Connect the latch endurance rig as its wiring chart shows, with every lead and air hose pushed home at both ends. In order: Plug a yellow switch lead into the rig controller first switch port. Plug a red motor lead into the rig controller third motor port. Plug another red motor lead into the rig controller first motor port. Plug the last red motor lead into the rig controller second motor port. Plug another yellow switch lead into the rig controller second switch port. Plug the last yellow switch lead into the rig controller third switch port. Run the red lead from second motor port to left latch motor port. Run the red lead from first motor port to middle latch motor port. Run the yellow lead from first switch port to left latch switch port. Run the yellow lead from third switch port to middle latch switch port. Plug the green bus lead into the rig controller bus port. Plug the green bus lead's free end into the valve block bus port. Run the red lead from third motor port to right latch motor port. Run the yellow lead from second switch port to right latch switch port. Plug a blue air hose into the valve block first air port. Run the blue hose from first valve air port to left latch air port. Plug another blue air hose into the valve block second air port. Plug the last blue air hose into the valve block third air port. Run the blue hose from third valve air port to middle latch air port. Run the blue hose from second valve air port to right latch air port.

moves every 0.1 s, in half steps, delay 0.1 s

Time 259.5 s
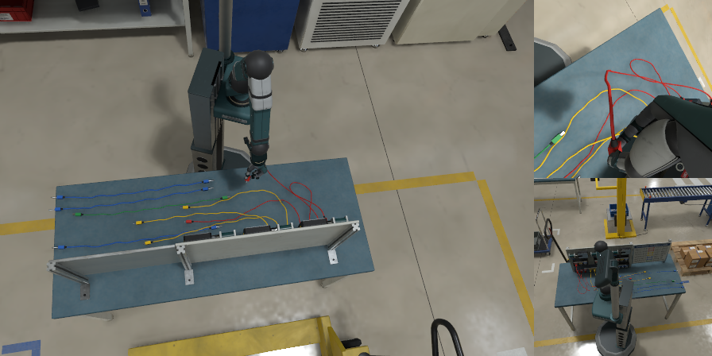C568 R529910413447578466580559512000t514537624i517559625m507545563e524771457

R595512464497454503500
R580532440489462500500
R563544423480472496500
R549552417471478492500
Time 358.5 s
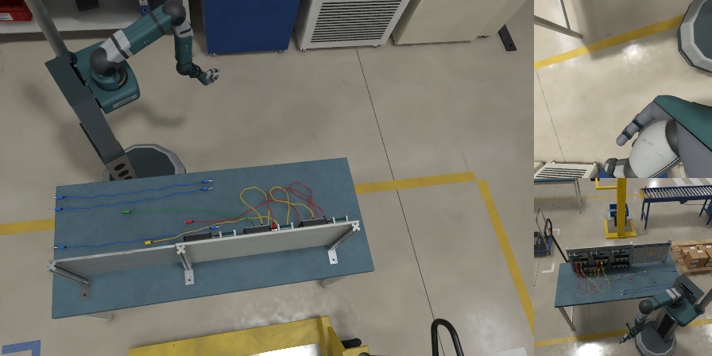C568 R485946574575523562491596475011t515528624i515566626m506544574e444818550

R503500500 B545497445
B551497441
R504502499 B555496438
B560495434
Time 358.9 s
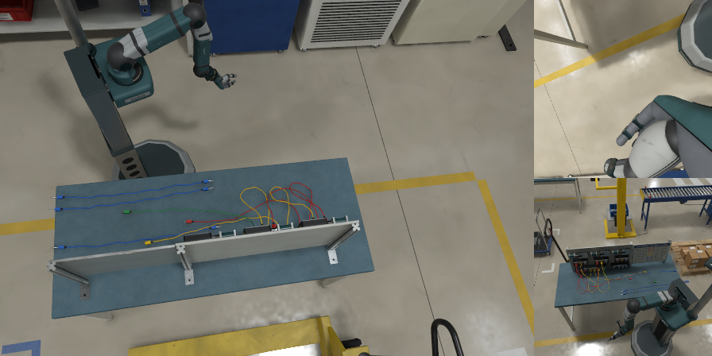C568 R510946566583523551488596476011t515528624i515566626m506544574e466818548

B564494431
B567494431
B570494430
B572493429
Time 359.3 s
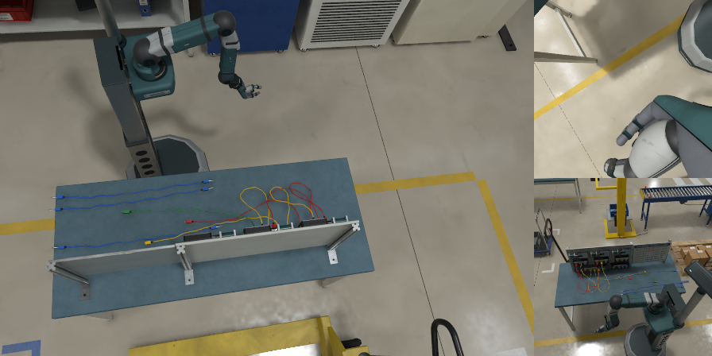C568 R544946550591523534484596479011t515528624i515566626m506544574e497818540

B574493427
B575493429
B575493430
B575494430
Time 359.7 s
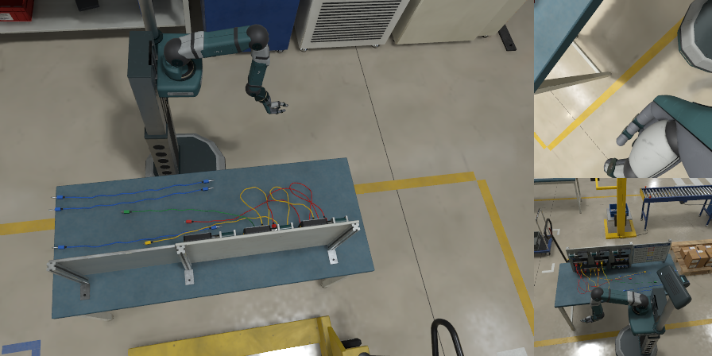C568 R578946524596523514479596483011t515528624i515566626m506544574e530818525

B574494432
B572494432
B569494434
B567495438
